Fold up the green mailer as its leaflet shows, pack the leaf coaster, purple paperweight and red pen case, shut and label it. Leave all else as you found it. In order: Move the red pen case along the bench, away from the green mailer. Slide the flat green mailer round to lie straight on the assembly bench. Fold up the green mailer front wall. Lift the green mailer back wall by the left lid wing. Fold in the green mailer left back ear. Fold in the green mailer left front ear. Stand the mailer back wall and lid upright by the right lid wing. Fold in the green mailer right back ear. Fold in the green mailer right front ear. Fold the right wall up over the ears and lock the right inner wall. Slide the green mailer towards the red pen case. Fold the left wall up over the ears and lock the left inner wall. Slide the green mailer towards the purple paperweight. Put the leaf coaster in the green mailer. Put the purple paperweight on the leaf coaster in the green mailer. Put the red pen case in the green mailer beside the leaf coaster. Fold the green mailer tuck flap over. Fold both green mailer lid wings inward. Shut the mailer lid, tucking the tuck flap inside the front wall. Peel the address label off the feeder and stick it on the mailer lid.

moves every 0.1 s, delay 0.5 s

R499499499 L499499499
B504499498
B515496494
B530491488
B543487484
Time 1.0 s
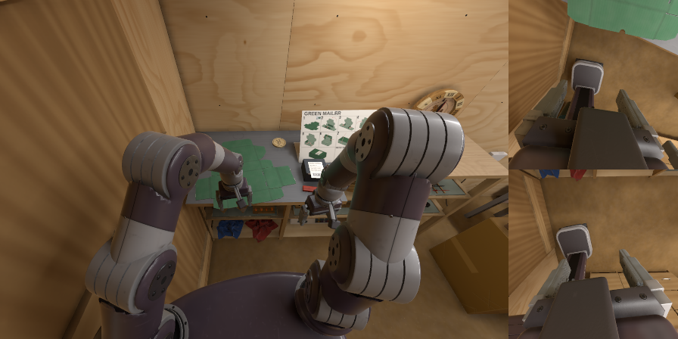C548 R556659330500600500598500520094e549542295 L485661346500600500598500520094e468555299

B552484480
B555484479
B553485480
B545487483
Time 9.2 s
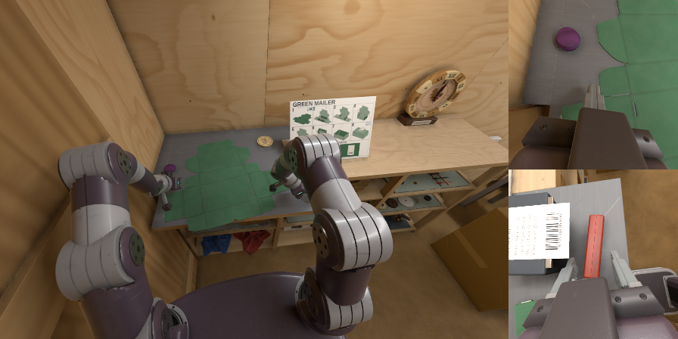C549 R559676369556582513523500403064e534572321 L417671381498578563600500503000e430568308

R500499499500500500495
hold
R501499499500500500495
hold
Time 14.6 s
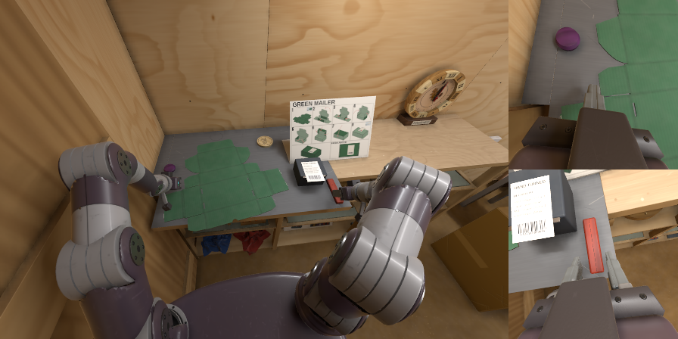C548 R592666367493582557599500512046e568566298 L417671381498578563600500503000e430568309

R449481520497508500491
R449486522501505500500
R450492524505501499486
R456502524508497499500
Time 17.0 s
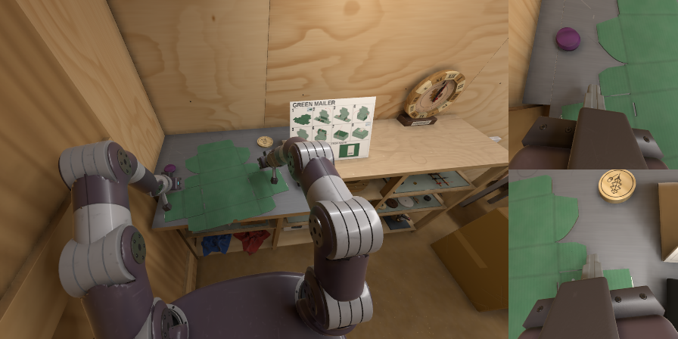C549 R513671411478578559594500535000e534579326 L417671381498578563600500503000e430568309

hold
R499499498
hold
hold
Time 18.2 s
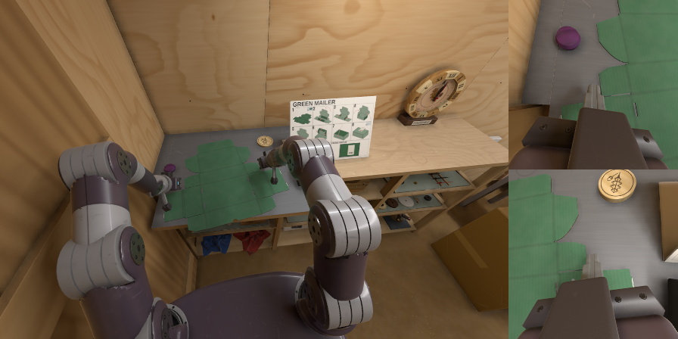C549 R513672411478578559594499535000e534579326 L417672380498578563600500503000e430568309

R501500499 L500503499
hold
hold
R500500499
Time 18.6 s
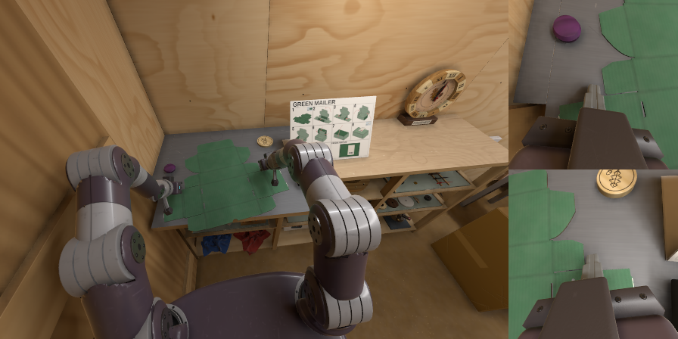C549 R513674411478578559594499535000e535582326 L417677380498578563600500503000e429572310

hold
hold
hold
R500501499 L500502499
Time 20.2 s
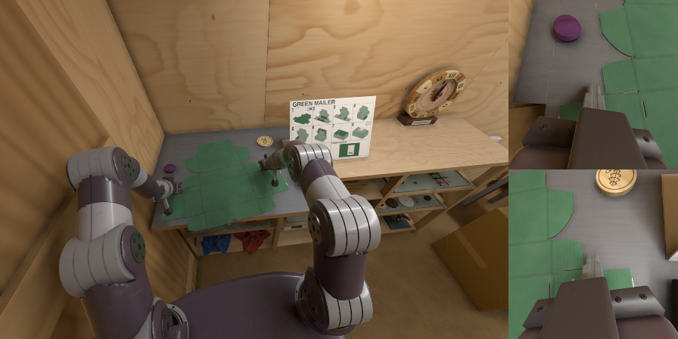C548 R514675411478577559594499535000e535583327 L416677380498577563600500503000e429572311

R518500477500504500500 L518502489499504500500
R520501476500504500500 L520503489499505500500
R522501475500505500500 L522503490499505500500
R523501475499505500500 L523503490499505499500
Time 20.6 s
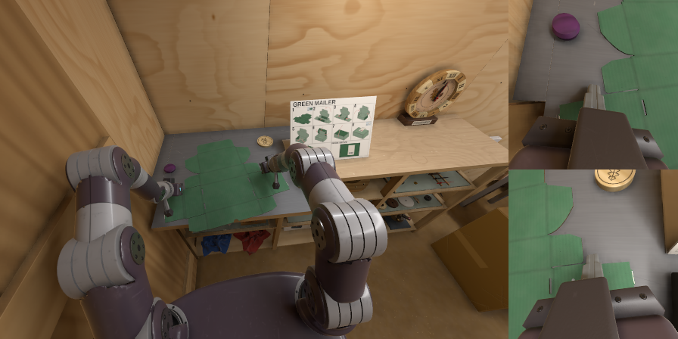C549 R516676407478578559594500534000e536583324 L418677378498577563600501502000e430572310

R523501476499505500500 L525503490498505500500
R524501478500504500500 L525503492499505500500
R525501478500504500500 L527503491499505499500
R524501479500504500500 L528502491499505499500
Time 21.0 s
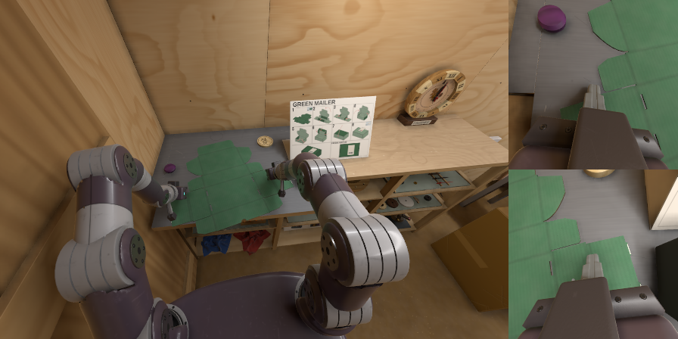C548 R523676398481577561596500529000e539583315 L424677374502577564600501496000e432570309

R523501481499504500500 L528503492499505499500
R518501486499503500500 L523503495499504499500
R511501491500502500500 L516503496499503499500
R505501495 L509503497
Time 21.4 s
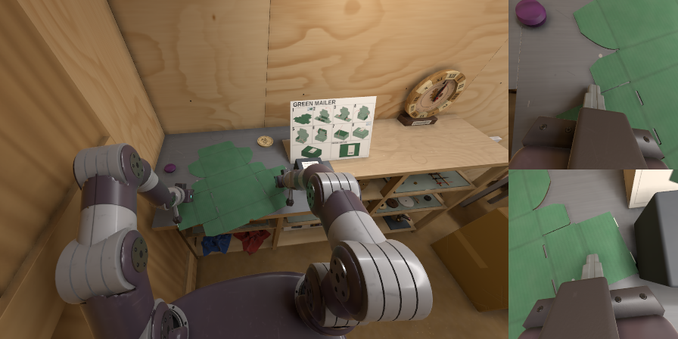C548 R533677389485577562597500523000e543583305 L433677372505577563600501491000e436569309

hold
hold
hold
R498494501e499492504 L501498498e500502501
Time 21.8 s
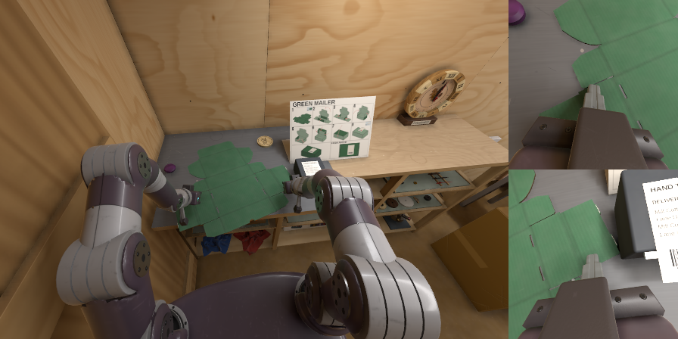C548 R541677382488578562598501518000e545581301 L441677370508578563599501486000e440567309

R494488504 L499494498
R488487513 L492490500
R484490522500500499500 L485491501499500499500
R480494533 L479495502
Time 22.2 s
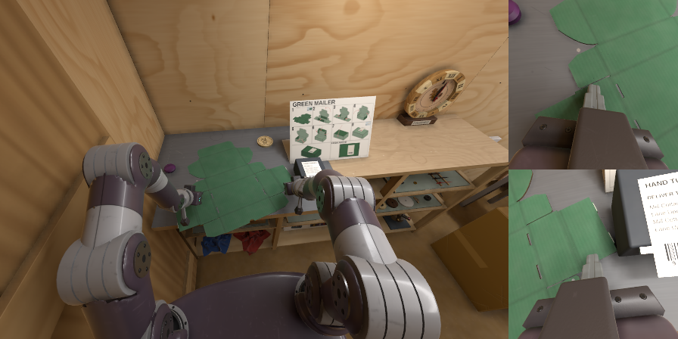C548 R541677381488578562598501518000e546580300 L442677369509577563599501485000e441567309

R478497539 L477499502500501499500
R478499542 L480502502
R478499542 L485505501
R480500539 L492507500
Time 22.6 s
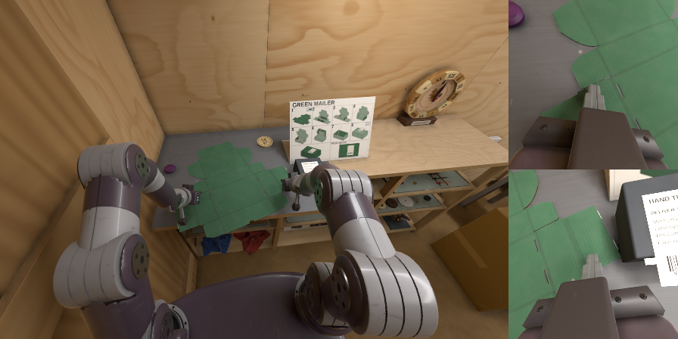C548 R538675385489578562598501517000e544577302 L440675369509578562599500485000e440566307

R482502535 L497509499
R486505526 L500508499
R492508517 L500505499
R496507508
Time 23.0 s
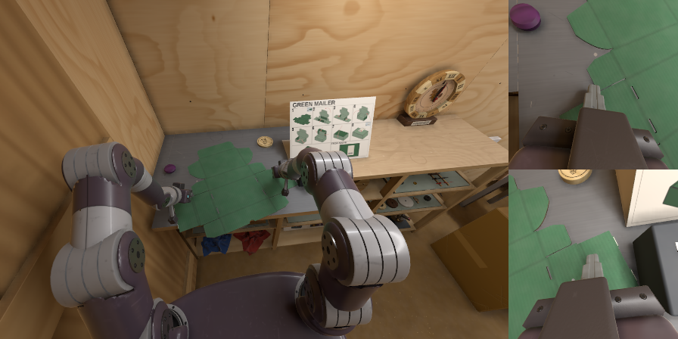C549 R528674403489578561598500517000e539579319 L431676370511578561599499484000e433567307

R499506502 L501504499
R500503500
hold
hold
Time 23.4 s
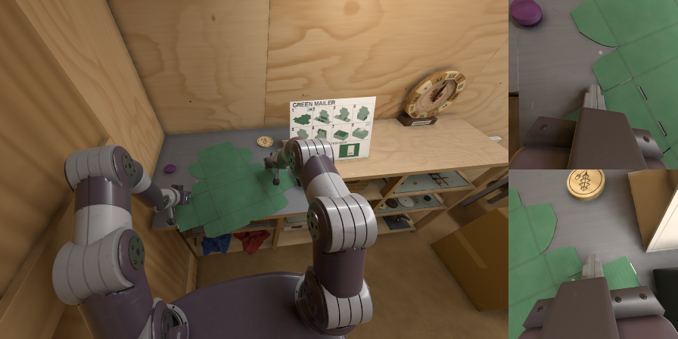C549 R522676414489578561598500517000e536581329 L430678370511578562599499484000e432569308

hold
hold
hold
R500499500
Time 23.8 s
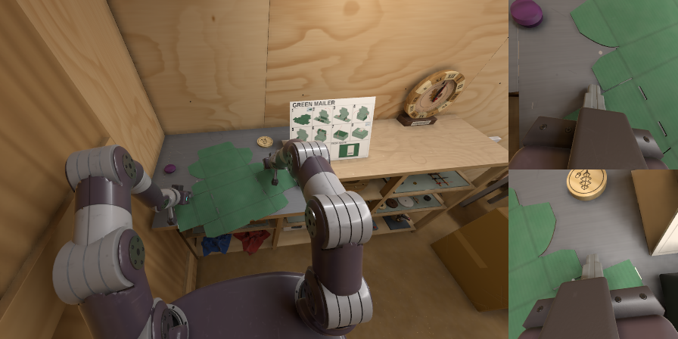C548 R521678416489578562598500517000e535585331 L430678371511578562599500484000e432570309

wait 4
R500501500
hold
R500501499
hold
R500501499
hold
hold
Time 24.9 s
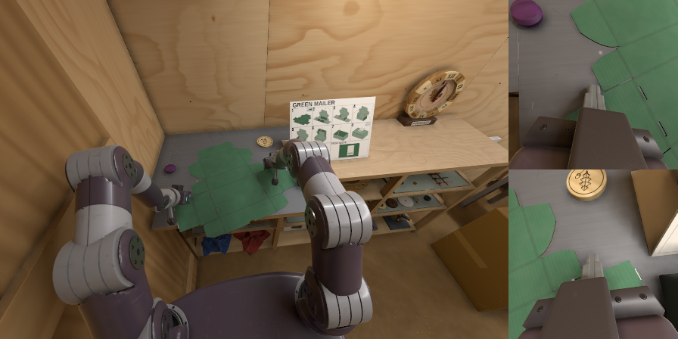C548 R521678416489578562598500518000e535585332 L430678371510578562599500484000e432570309

R501502496 L501504497
R501502492 L502504495
R503503486 L503503493
R505503480 L504503491
R508503473 L504503489
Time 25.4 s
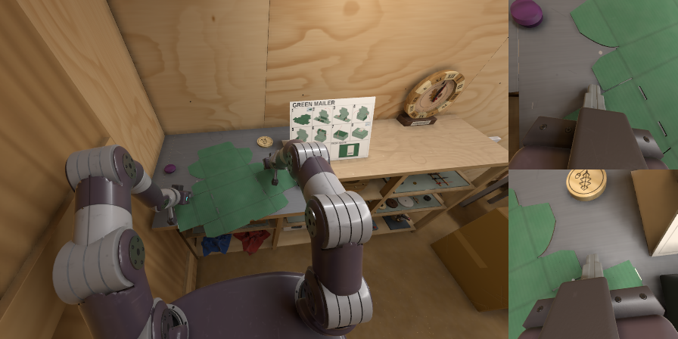C548 R521678416489578562598500517000e535585332 L430678371510578562599500484000e432570309

R510503468 L504503489498500499500
R511503468 L504503491
R510503467 L504503493
R510503468 L504503494
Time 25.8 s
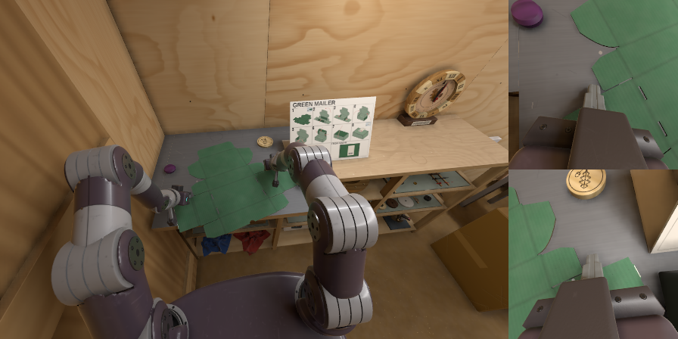C549 R522678413489577563598500518000e536585328 L430678369510577563599500484000e432569307

R510503468 L504503495
R510503468 L505503495
R511503469 L507503496
R512502470 L510503496
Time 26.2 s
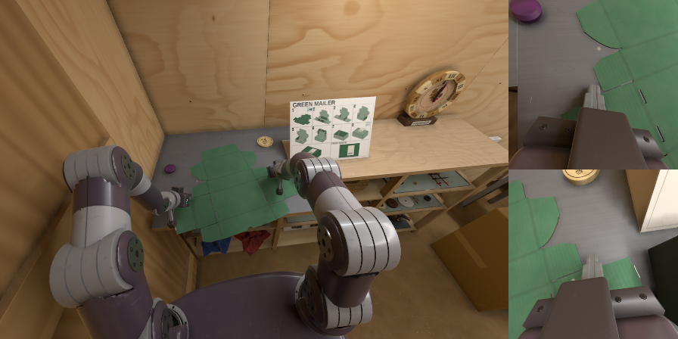C549 R526678403489577563598500518000e538586318 L431678368511577562599499484000e432569307

R513502471 L512503497
R515502476 L515503498
R517504482 L518503500
R518502492 L521503501
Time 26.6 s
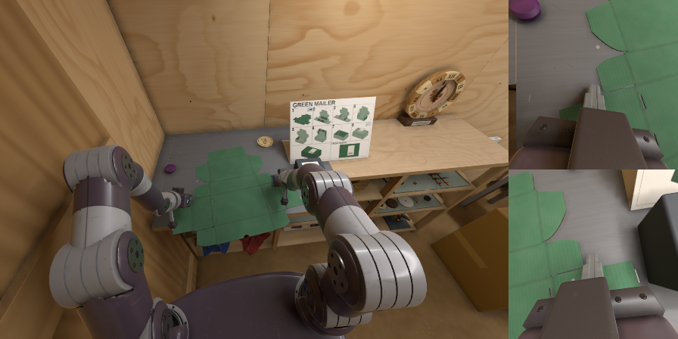C548 R530678391489577563598500518000e541585307 L432678367511578562599499484000e433569307

R519502497 L522503502
R517502500 L520503501
R512502501 L515503501
R508502502 L510503501
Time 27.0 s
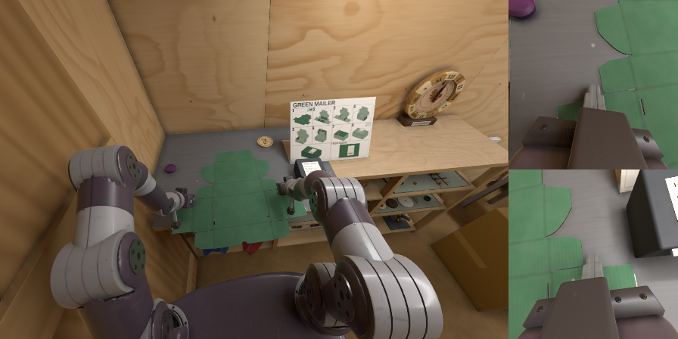C548 R535678381489577563598500518000e543581301 L435678367510578562599500484000e435568308

hold
hold
hold
R503494500500499499500 L504495504500501500500
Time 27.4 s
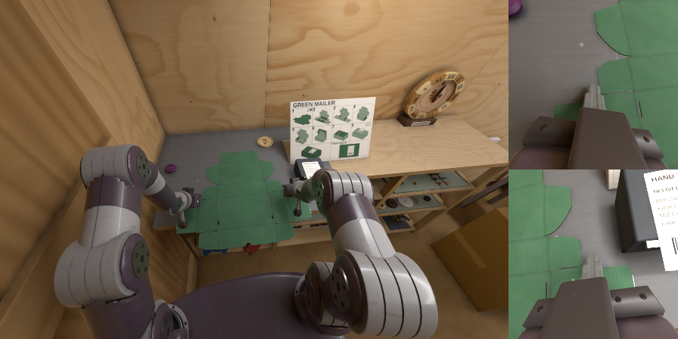C548 R541679380488578562598500518000e547579303 L442678367510578562599500484000e441568309

R503487496502496498513e501487495 L504487507502503501513e501497498
R503481488506490496500 L504480510506507505500
R502482477510484493500 L504479509510511509500
R501487468514477491500 L505481509514517513500
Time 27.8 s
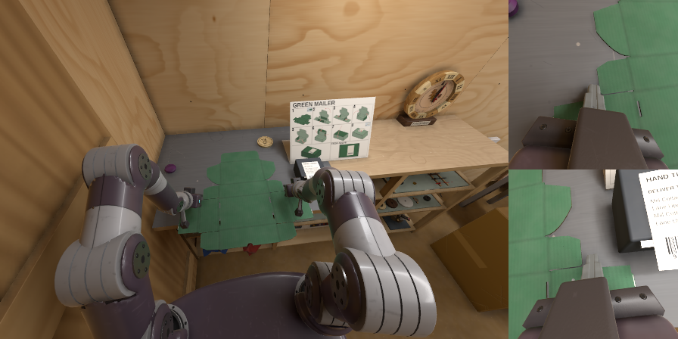C548 R542679380489578562598500518000e547578303 L442678367510578562599499484000e441568309

R501491464518472489500 L507483512517521517506
R502493463519469488500 L509486515519523519500
R502494462519468488505 L510487515520524520507
R501495460520468488500 L510486514521525520500
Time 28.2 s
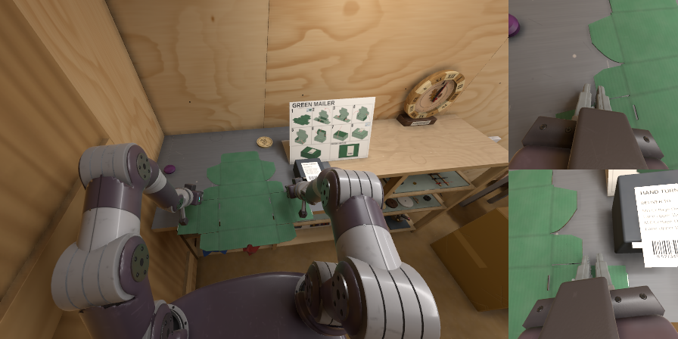C549 R542673374485574566595493530013e547574296 L444673370511574566597508475013e441566305

R499495459521470488504 L510485512520525519507
R498496458522473488500 L510486511520524519500
R497498460524477488504 L510487511520523518507
R496502460529481488500 L511491511519523518500
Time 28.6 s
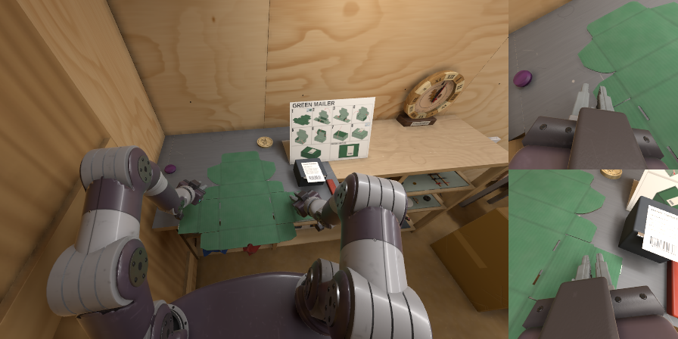C548 R544670362469562573576470558015e552572294 L447667376515561578582536455026e442567306

R495503461532484488505 L511493511519523518507
R494503461534486489500 L511496511519523518500
R493504460535486489504e565547487 L511498510520524519507
R492506461533487490500e563550483 L511499509520524519500e494512506
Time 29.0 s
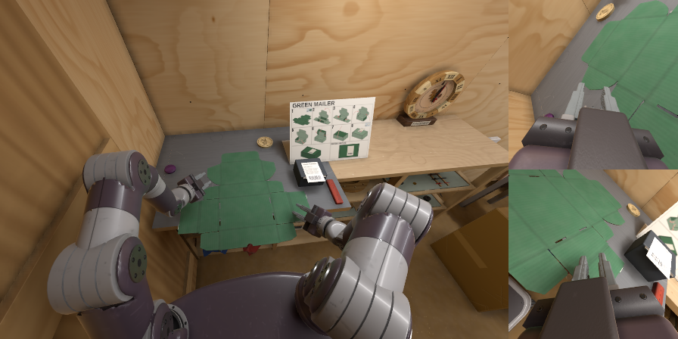C548 R544669344448545573538435567026e563576289 L451661382531542585544573448040e438573308

R493509464530488491500 L512500508520524519507
R494514472523491493500 L511500508520525519500
R493519481515494495500 L508500508520524519508
R489520493 L508501507519522518500
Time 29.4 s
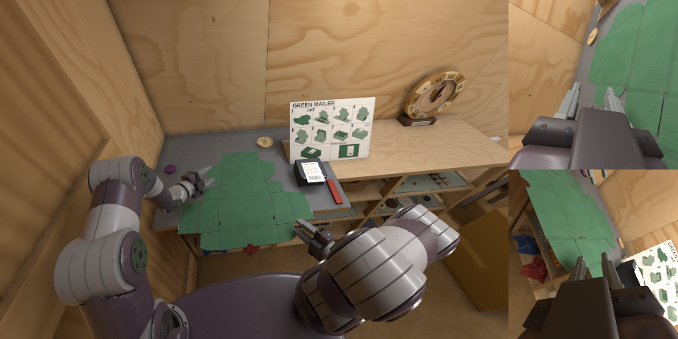C548 R542670327437519575513407534035e585591285 L456659387550530581505593463054e434580311

R484516503e503522513 L508501507517520516500e498509506
R477509510500499500500e500515525 L506501505512515512500e499506506
R471503513e498507518 L504501503508510507500e499507505
R467500514e483509541 L501500501504505503500e499505503
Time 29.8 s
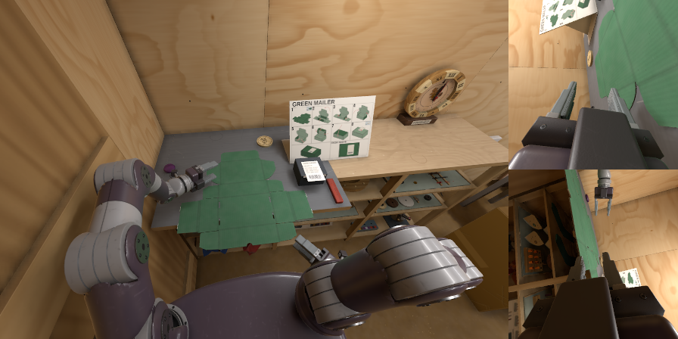C548 R540674317430502571501400504035e594604278 L460658390567526570473596490069e431584314

R465500514e474509549
R466500514e466509554
R470500512e460507551
R477500509e462505539
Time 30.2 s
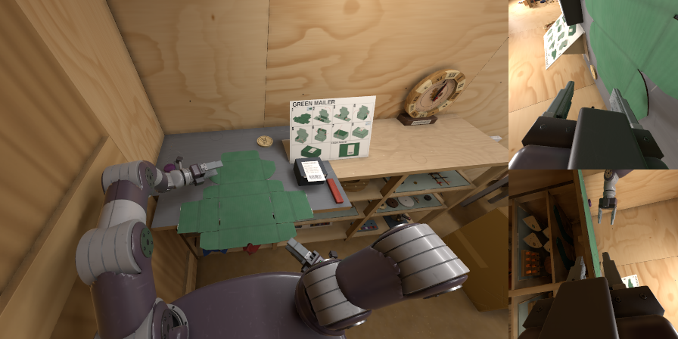C548 R531679319428500570500400500035e594615285 L463659393578528556454586521069e430590318

R484499505
R492499502500501500500
hold
hold
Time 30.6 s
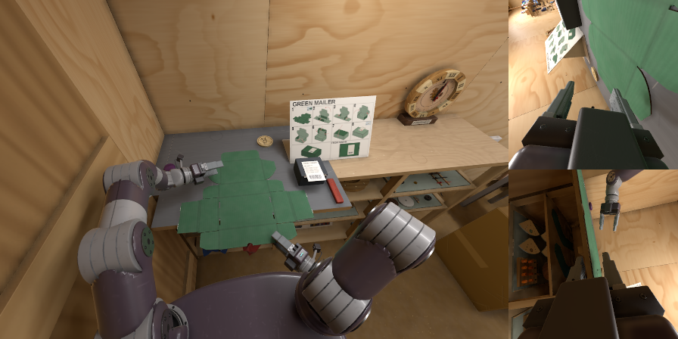C549 R517679325428500569500400500035e581618306 L464658393579528555454586523069e430590318

hold
R500499499500500500465 L500499499
hold
hold
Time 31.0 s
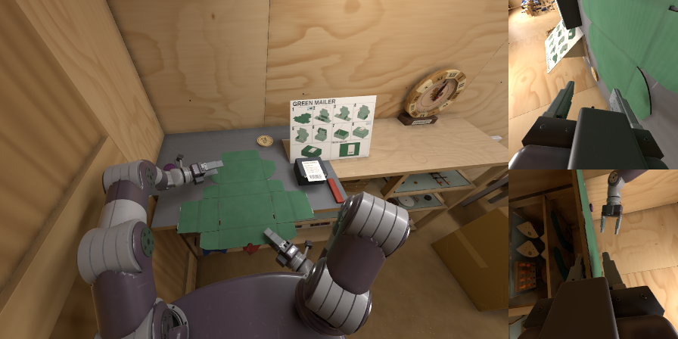C549 R513679327428501569500400500035e573618312 L464658393579528555454586523069e430590318

hold
R501499499
R505499500
R511499502
